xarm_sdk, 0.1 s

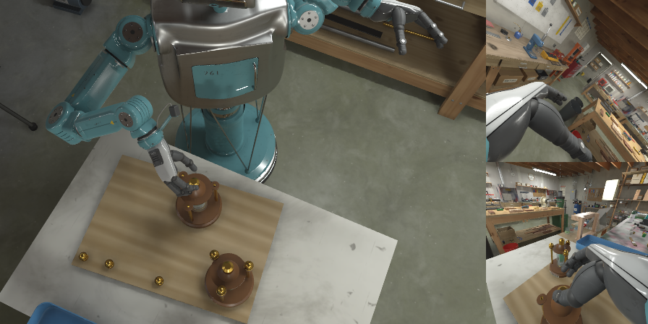R 506 -139 235, 11 60 -79, 99 -17 1, 38, tips 15 20 124, 24 74 126, 7 73 126. L 382 423 500, 96 22 -15, 25 -94 23, 96, tips 15 12 123, 21 -106 124, 4 -106 125. Camera 1025 -99 1437, -41 7 -91, 16 99 0
right.set_servo_cartesian([506.4, -138.6, 235.3, 179.5, -37.7, 80.4])
right.set_gripper_position(339)
right.move_thumb(14.9, 20.2, 124.3)
right.move_index(23.6, 73.6, 125.8)
right.move_middle(6.8, 73.4, 125.5)
left.set_servo_cartesian([381.9, 423.3, 499.5, 123.4, -74.2, 70.3])
left.set_gripper_position(850)
left.move_thumb(15.1, 11.9, 123.1)
left.move_index(21.2, -105.6, 124.3)
left.move_middle(4.1, -106.2, 125.3)

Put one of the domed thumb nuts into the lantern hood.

right.set_servo_cartesian([506.2, -138.7, 241.5, 179.6, -37.6, 80.4])
right.set_gripper_position(340)
right.move_thumb(14.8, 20.3, 124.3)
right.move_index(23.4, 73.4, 125.8)
right.move_middle(6.7, 73.7, 125.5)
left.set_servo_cartesian([382.0, 423.3, 499.5, 123.5, -74.1, 70.3])
